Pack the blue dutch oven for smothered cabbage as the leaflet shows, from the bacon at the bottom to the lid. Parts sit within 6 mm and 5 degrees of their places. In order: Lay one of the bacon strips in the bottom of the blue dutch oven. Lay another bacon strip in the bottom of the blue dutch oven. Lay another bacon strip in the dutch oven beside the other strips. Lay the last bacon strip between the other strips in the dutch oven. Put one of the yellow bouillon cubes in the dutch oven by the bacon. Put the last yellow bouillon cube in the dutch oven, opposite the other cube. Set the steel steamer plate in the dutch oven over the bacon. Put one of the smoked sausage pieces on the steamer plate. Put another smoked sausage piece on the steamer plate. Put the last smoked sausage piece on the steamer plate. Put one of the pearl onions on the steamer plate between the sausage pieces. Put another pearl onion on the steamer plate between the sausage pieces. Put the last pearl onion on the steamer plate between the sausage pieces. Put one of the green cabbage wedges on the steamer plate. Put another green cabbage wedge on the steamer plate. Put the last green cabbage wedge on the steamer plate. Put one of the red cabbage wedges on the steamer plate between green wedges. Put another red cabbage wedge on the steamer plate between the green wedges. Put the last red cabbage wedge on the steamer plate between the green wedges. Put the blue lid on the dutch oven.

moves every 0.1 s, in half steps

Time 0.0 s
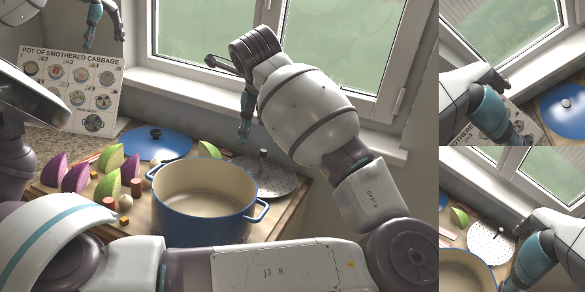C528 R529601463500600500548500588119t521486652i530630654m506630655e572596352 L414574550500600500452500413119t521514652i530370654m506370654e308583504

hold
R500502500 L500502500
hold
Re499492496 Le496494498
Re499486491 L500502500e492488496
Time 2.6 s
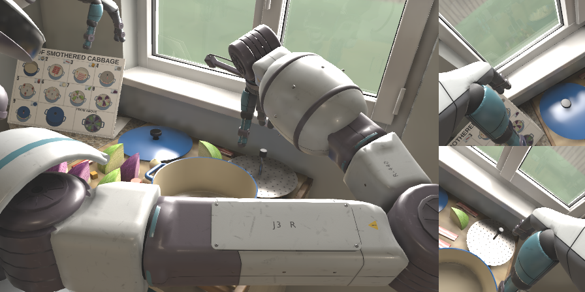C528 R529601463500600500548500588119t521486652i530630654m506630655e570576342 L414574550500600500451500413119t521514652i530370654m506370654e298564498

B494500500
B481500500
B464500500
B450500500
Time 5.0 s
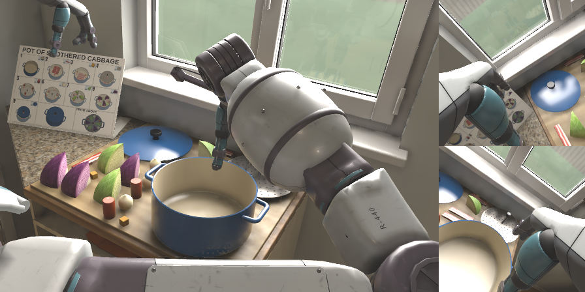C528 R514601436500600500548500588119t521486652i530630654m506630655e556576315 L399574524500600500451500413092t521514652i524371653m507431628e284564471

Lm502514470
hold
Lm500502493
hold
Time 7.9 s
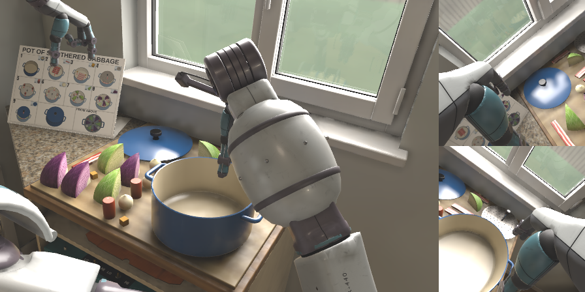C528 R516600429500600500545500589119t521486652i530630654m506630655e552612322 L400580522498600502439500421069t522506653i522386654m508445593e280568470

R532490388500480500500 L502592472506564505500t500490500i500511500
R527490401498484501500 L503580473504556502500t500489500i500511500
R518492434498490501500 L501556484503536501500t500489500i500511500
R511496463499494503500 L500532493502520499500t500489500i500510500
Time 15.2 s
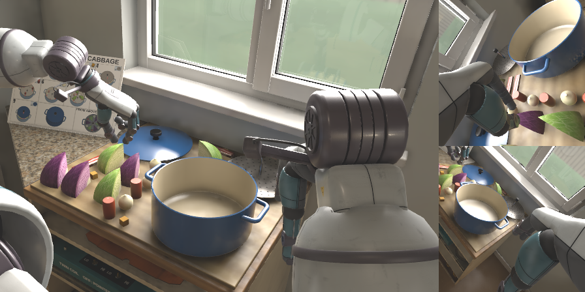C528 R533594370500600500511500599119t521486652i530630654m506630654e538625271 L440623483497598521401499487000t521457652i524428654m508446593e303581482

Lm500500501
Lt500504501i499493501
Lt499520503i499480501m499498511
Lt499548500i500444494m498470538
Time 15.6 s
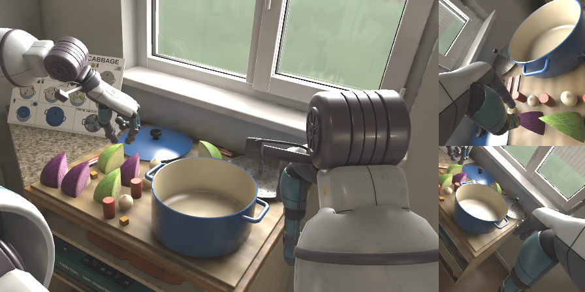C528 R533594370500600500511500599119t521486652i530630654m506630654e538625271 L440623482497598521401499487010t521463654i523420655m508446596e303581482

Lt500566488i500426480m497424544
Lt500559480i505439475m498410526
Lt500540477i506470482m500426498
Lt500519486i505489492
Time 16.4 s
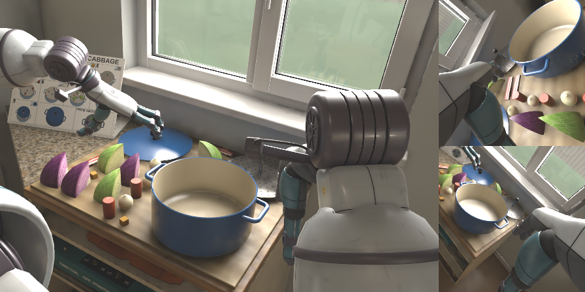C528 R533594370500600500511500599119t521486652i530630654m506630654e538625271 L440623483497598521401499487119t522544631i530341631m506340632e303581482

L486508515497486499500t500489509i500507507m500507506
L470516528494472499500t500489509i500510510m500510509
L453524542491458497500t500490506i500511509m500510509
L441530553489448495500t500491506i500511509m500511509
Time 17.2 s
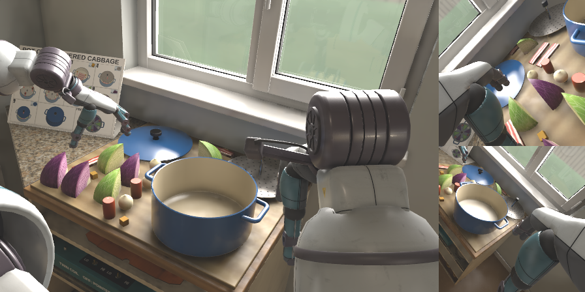C528 R533594370500600500511500599119t521486652i530630654m506630654e538625271 L422633499494600506424500435119t522525646i530362649m506362650e289585476

L437534556493444493500t500495502
L444530549495450493500t500499500i500503501m500502501
L456526538498462494500t500504497i500500501m500501500
L473516524499474496500t500499501
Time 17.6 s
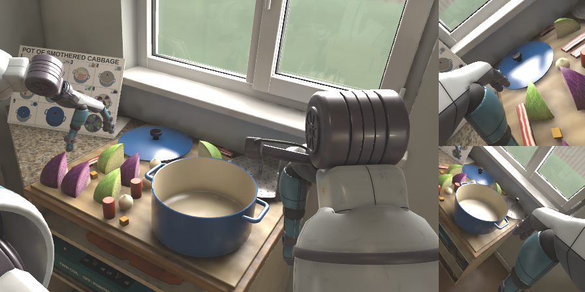C528 R533594370500600500511500599119t521486652i530630654m506630654e538625271 L410640509499600501453500412119t522524646i530364650m506364651e282589472

L488506511t500498501i500500499
Lt500494502i500503500m500501500
Lt500501499i500500499m500500501
Lt500500501i500499500
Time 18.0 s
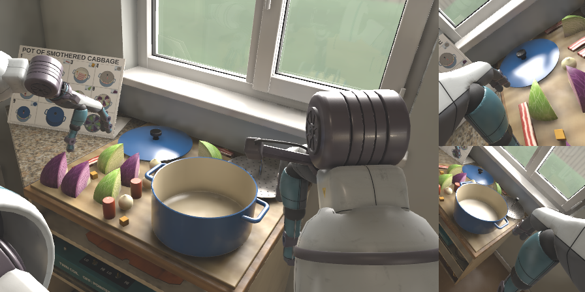C528 R533594370500600500511500599119t521486652i530630654m506630654e538625271 L409640510500600500456500410119t521521647i530365650m506364651e282589472

L500502500t500500501m500499500e497492499
L502518499500508500500t500494502i500502501m500502500
L503536498500516500500t500499500i500499500m499500500
L502558496500518500500t500501500i500499500
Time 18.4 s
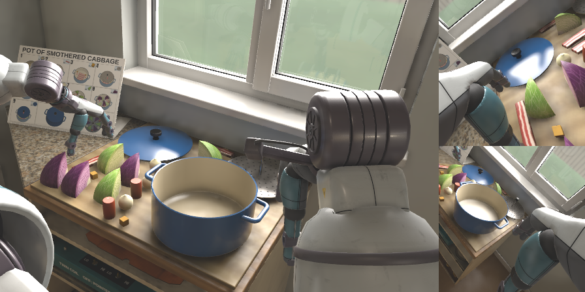C528 R533594370500600500511500599119t521486652i530630654m506630654e538625271 L410645509499600501450500414119t522518649i530364650m506364651e281590471

L502564499500514500500i500499500m500499500
L500566500500508500500
L500558500
L499546498e499510498
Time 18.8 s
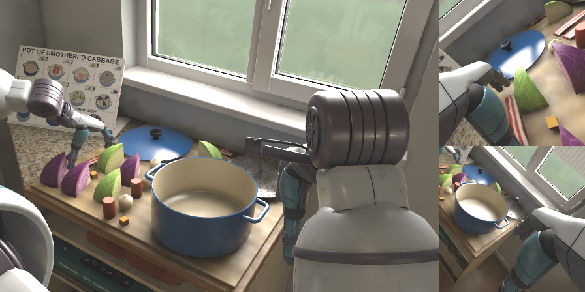C528 R533594370500600500511500599119t521486652i530630654m506630654e538625271 L410657509499600501445500416119t521520649i530364650m506364651e280594471

L499532498
L500514500
hold
hold
Lt500499501i500502501m500502501
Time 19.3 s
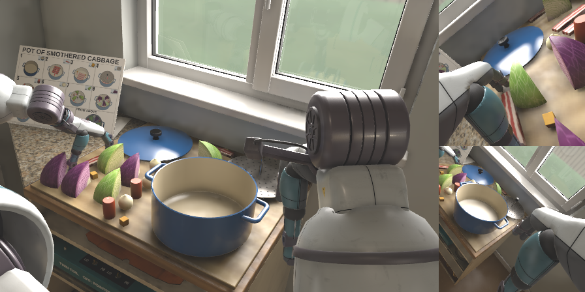C528 R533594370500600500511500599119t521486652i530630654m506630654e538625271 L410660509499600501445500416119t521520649i530364650m506364651e280595470

Lt500495503i500506503m500505503
Lt500492504i500509504m500508503
Lt500490503i500510503m500510502
Lt500489502i500511502m500512501
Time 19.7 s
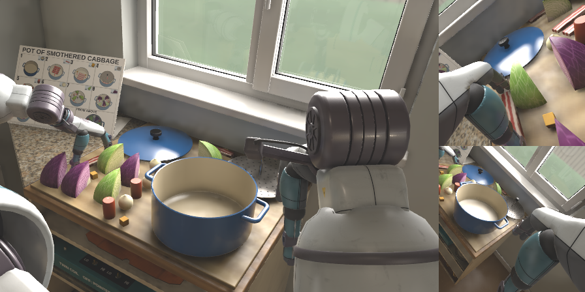C528 R533594370500600500511500599119t521486652i530630654m506630654e538625271 L410660509500600501445501416119t521512652i530373654m506370654e280595470

L500502500t500494501i500507501m500511501
Lt500503499i500502500m500501500
Lt500499501i500502501
Lt500494502i500504502m500501501
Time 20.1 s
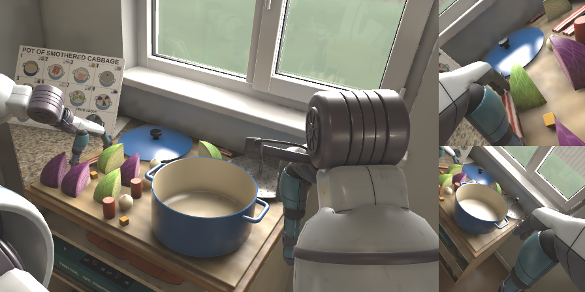C528 R533594370500600500511500599119t521486652i530630654m506630654e538625271 L410660509500600501445501416118t521514652i530376654m506374654e280595470

Lt500491503i500505502
Lt500492502i500505501m500502501
Lt500490503i500509500m500506500
hold
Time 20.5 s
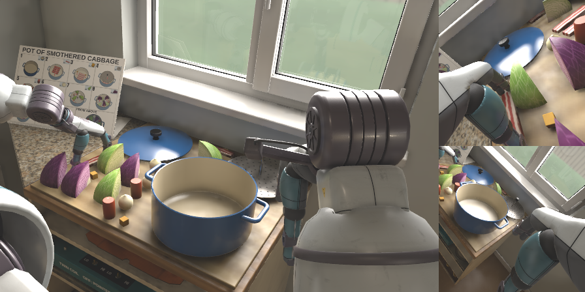C528 R533594370500600500511500599119t521486652i530630654m506630654e538625271 L410660509500600501445501416115t521511653i530377655m506374655e280595470

hold
hold
hold
L500488500
L502468499500502500500
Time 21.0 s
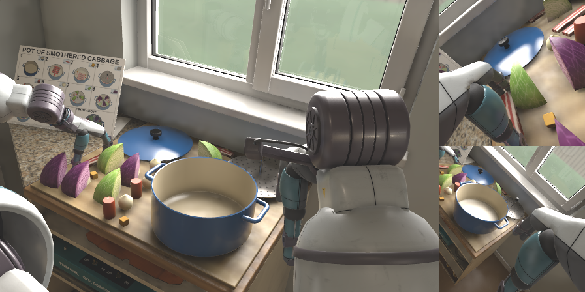C528 R533594370500600500511500599119t521486652i530630654m506630654e538625271 L410659509499600501445500416112t521510653i530379654m506377654e280595470

L510434493500504500500
L519410482500510500500
L536398468500518500500e516466513
L552406452500526500500e531464520
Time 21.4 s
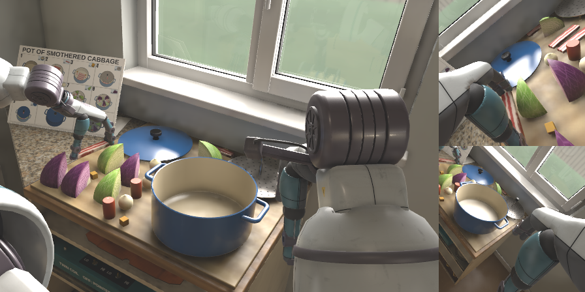C528 R533594370500600500511500599119t521486652i530630654m506630654e538625271 L413643506500600501440501420112t521510653i530379654m506377654e282590472

L569422438498534501500e545472527
L579442428498540501500e558478531
L585454422498542501500e566482532
L588462420499544498500e570488532
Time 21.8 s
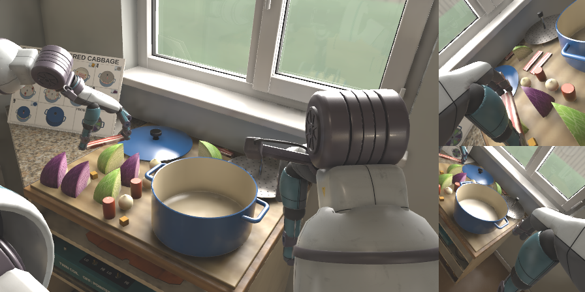C528 R533594370500600500511500599119t521486652i530630654m506630654e538625271 L429630492499600501421500439112t521510653i530379654m506377654e292585478

L590466419499546498500e575490531
L590470419499546498500e579490530
L591472418499544498500e585488529
L590478416497544499500e596492526
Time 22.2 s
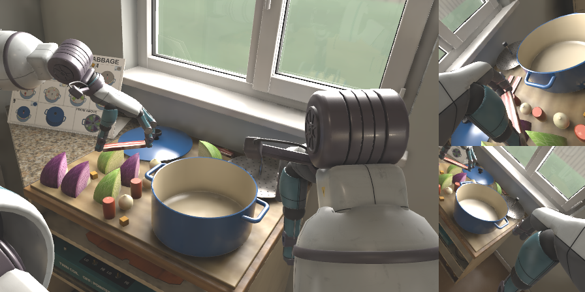C528 R533594370500600500511500599119t521486652i530630654m506630654e538625271 L447624475500600502406500466112t521510653i530380654m506377654e309583484

L590480416497546499500e596494523
L591484418499546498500e601498520
L591486418499546498500e608500516
L593488416499546498500e610502512
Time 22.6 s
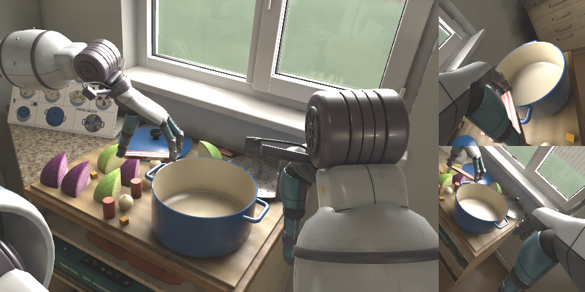C528 R533594370500600500511500599119t521486652i530630654m506630654e538625271 L465620458500600501400500498112t521510653i530380654m506377654e330581488

L592492415499546498500e615504505
L592496415499546498500e621508499
L590504419499546498500e618516494
L584514425499542498500e611520489
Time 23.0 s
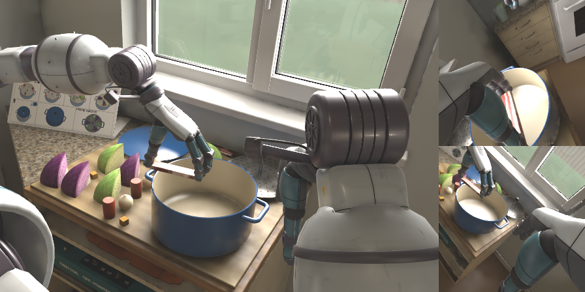C528 R533594370500600500511500599119t521486652i530630654m506630654e538625271 L484619441500600501405500531112t521510653i530380654m506377654e354583488

L562528442499530498500
L537536465500518500500t501491502i499506501
L513526486500508500500
L503510498
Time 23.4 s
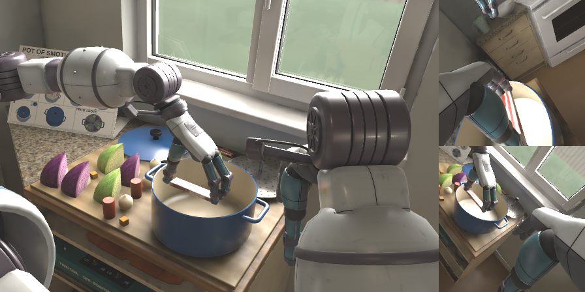C528 R534594370500600500511500599119t521486652i530630654m506630654e538625271 L493625432500600501411499546112t522510653i530379654m506377654e367587487

hold
L500500500499500498500
hold
hold
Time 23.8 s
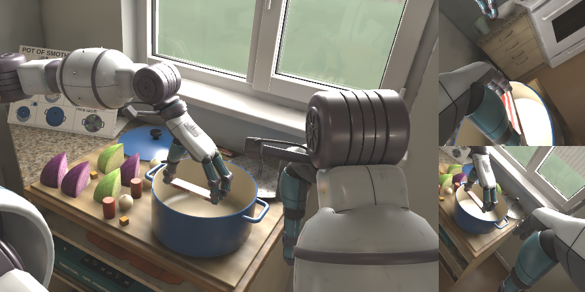C528 R533594370500600500511500599119t521486652i530630654m506630654e538625271 L493625432501600500411500546111t522510653i529379654m506377654e366588487

L499522503
L501546504
L501572504e494534499
L501580502500498500500e492538498
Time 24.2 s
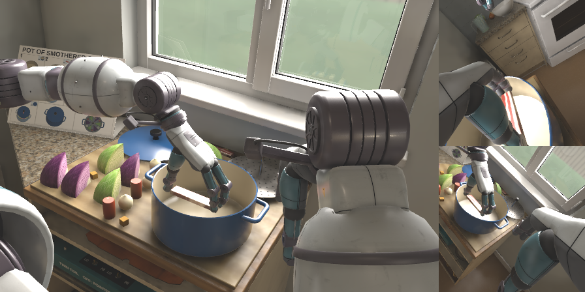C528 R533594370500600500511500599119t521486652i530630654m506630654e538625271 L494633433501600500411500546111t522510653i529379654m506377654e366592486

L500590500e493544497
L500588500e492550496
L498582501e494544495
L500568500e492536496
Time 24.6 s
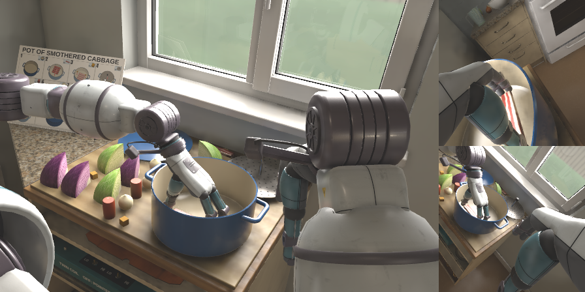C528 R533594370500600500511500599119t521486652i530630654m506630654e538625271 L494651433500600500411500545111t522510653i529379654m506377654e365601486

L500552500t499491502i500506501
L500534500t499493502i500505501m500502500
L500514500t500498500i500502500m500501500
Lt501500500i500499500m500499500
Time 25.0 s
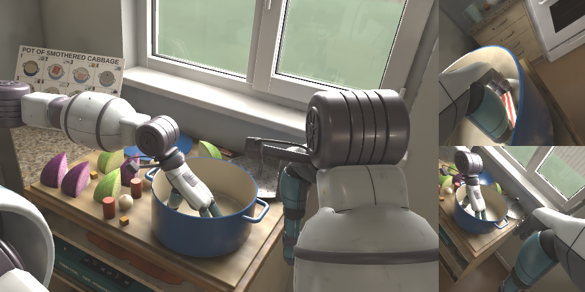C528 R533594370500600500511500599119t521486652i530630654m506630654e538625271 L494658433501600500411500545112t521511653i530379654m506377654e364605485

Lt501500500
Lt501500500i500499500m500499500
Li500499500m500498500
Lt500502499i500497500m500496500
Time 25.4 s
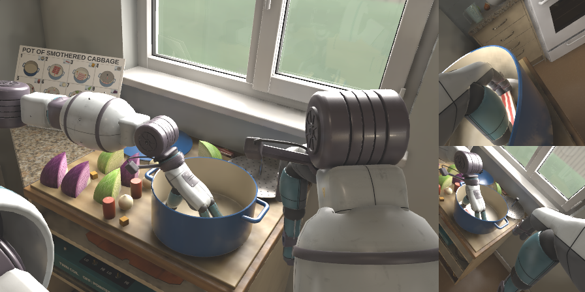C528 R533594370500600500511500599119t521486652i530630654m506630654e538625271 L493658433501600500411501545116t523513652i530377654m506376654e364605485

Lt499505498i500492499m500491500
Lt499508496i500490497m500489498
Lt499504498i500494498m500490498
Lt499500500m500497499
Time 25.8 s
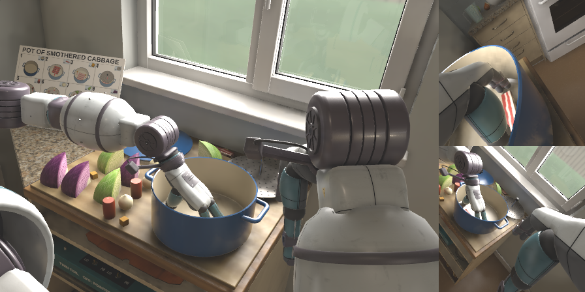C528 R533594370500600500511500599119t521486652i530630654m506630654e538625271 L493658433501600500411500545119t522519649i530368652m506366653e364605485

Lt500498501m500502500
Lt500498501
hold
hold
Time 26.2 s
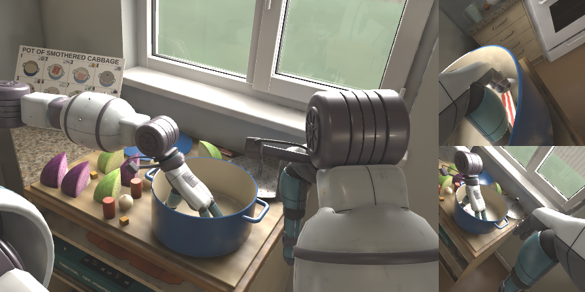C528 R533594370500600500511500599119t521486652i530630654m506630654e538625271 L493658433500600500411500545119t521517650i530367652m506366653e364605485

L500478500t500503498i500497498m500498498
L500452500
L500416500i500498499m500498499e505452507
L501396502e506440508
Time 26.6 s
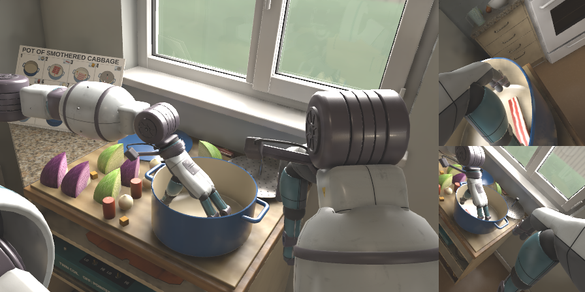C528 R533594370500600500511500599119t521486652i530630654m506630654e538625271 L493647433501600500411500545119t521520648i530364650m506364651e364601486

L499382513502500499500e505434507
L497386527503500498500e495438506
L493402556507498495500
L491428582509498496500
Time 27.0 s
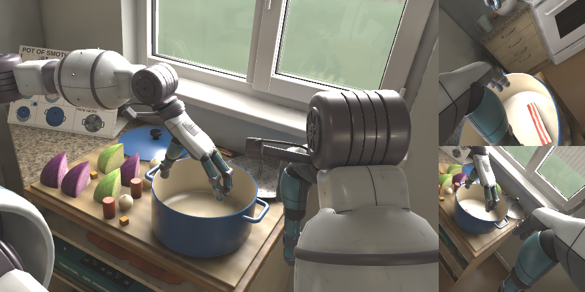C528 R533594370500600500511500599119t521486652i530630654m506630654e538625271 L493626441503600504410501544119t521520648i530364650m506364651e363588487

L489462604513498494500
L487488616514498493500e456494506
L486508621514496493500e453502506
L486508621516496491500e456504503
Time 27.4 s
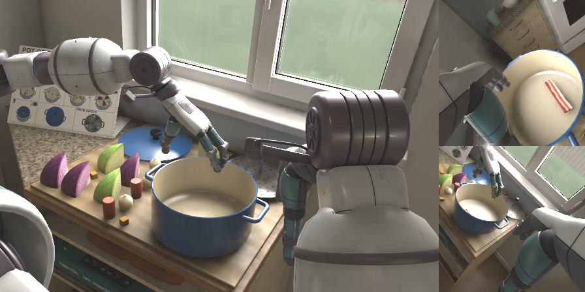C528 R533594370500600500511500599119t521486652i530630654m506630654e538625271 L490623465508599513410501543119t521520648i530364650m506364651e355586488

L487508618516496491500e458508502
L487508618516496491500e462508502
L489516617516496491500e470512502
L489522614516496491500e471514500
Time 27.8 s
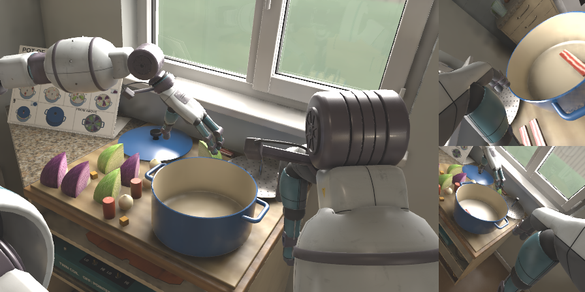C528 R533594370500600500511500599119t521486652i530630654m506630654e538625271 L488625489513596524409503541119t521520648i530364650m506364651e347588489

L490544602514498493500
L491566582511498495500
L494574548507498495500
L499560520
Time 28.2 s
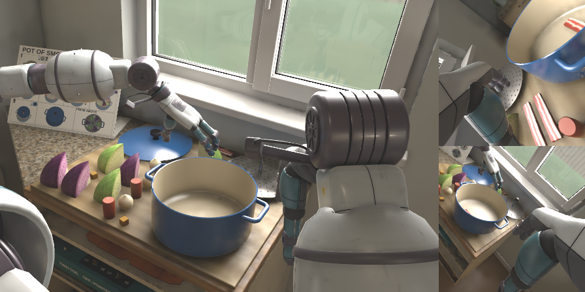C528 R533594370500600500511500599119t521486652i530630654m506630654e538625271 L486637504517594530408504540119t521520648i530364650m506364651e344595488

L501534504
hold
L500500500
hold
hold
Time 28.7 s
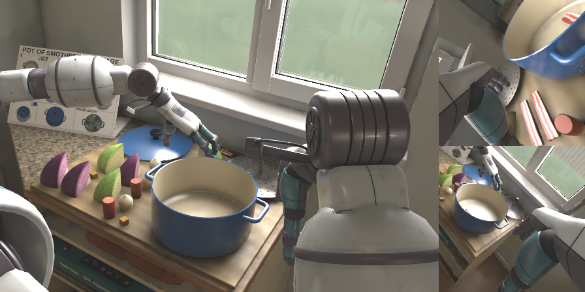C528 R533594370500600500511500599119t521486652i530630654m506630654e538625271 L487640504517594530408504540119t521520648i530364650m506364651e343598488

hold
L503520505501500502500e504502499
L505540511e509510499
L509558516e511522498
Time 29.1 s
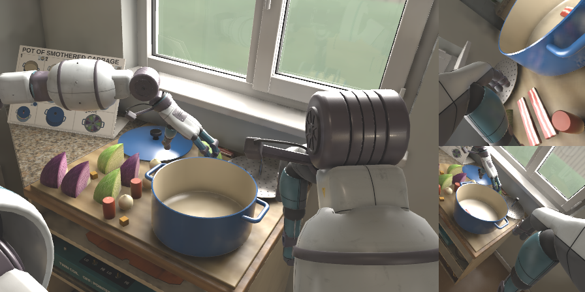C528 R533594370500600500511500599119t521486652i530630654m506630654e538625271 L487645506516594531408503540119t521520648i530364650m506364651e344599488

L509562520e512528496
L509564520
L508558519
L507544514
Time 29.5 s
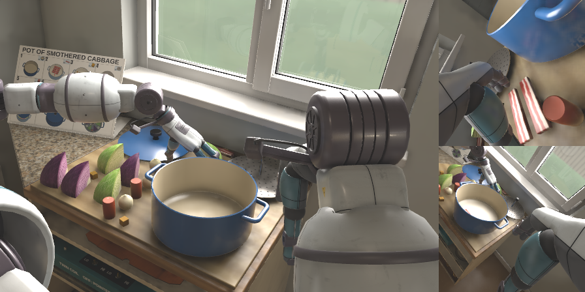C528 R533594370500600500511500599119t521486652i530630654m506630654e538625271 L489658509516594530408503540119t521520648i530364650m506364651e346605487

L506530508
L503512505
hold
hold
Lt500497502i500504502m500503502
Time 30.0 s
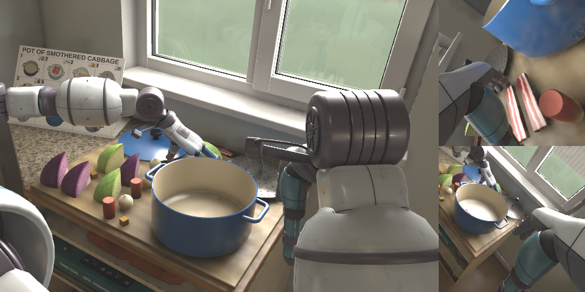C528 R533594370500600500511500599119t521486652i530630654m506630654e538625271 L490660510516594531408503540119t521520648i530364650m506364651e347607486

Lt500493504i500507504m500506504
Lt500491504i500510504m500509503
Lt500489503i500511502m500511501
Lt500489502i500509501m500511500
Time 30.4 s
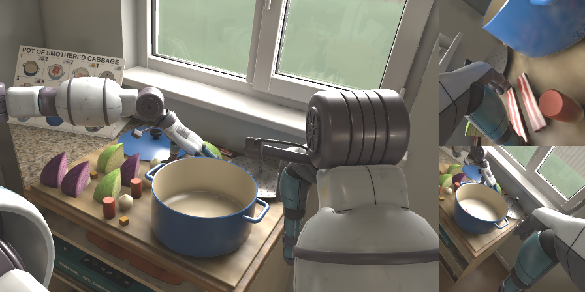C528 R533594370500600500511500599119t521486652i530630654m506630654e538625271 L490660510516594531408503540118t521512652i530374654m506374654e347607487

Lt500503499i500501500m500511500
Lt501505499i500500501m500505500
Lm500505500
Lt500491502i500504501m500500501
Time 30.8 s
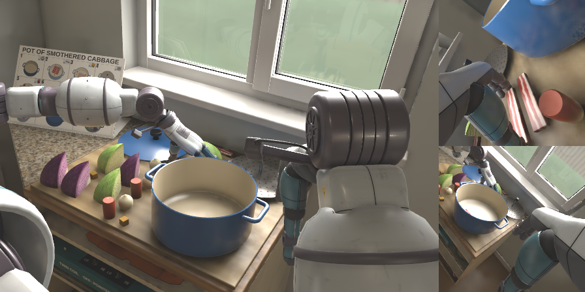C528 R533594370500600500511500599119t521486652i530630654m506630654e538625271 L490660510516594531408503540116t521516651i530374654m506383654e347607487

Lt500485503i500507501m500501500
Lt500484503i500508501m500501500
Li500510502m500502500
hold
Lt502490502i499510502
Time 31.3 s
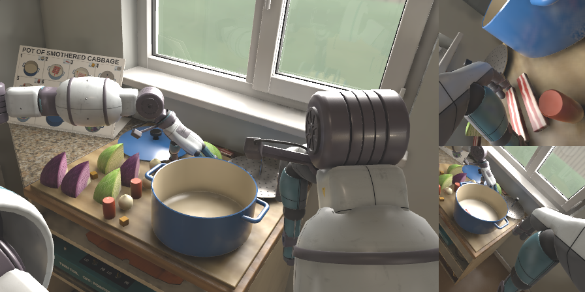C528 R533594370500600500511500599119t521486652i530630654m506630654e538625271 L490660510516594531408503540108t520508653i530375654m506385655e347607487

hold
L500502500
hold
L500500500
L500488500
L500470500
L502438499e499466506
